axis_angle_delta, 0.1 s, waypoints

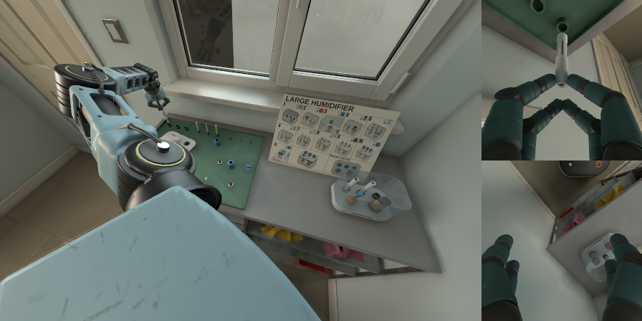R 431 -197 348, 0 0 -100, 0 100 0, 112, tips 19 -66 131, 19 66 131, -19 66 131, -19 -66 131. L 193 886 161, 10 57 -81, -99 17 0, 10, tips 19 13 130, 19 -13 130, -19 -4 131, -19 7 131. Base. Head 54 52. Camera 96 63 617, 36 50 -79, 81 -59 0

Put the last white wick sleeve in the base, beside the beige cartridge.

right position: 0.0 0.0 0.0; rotation: 0.72 -0.69 0.00 0.1
left position: 1.0 -4.3 5.4; rotation: 0.07 -0.54 -0.84 0.5; gripper: 0.0; thumb: 0.0 -0.6 -0.3; index: 0.0 1.2 -0.5; middle: 0.0 1.3 -0.7; ring: 0.0 -1.3 -0.6
base: 0.0 0.0 0.0
head: -0.2 0.0
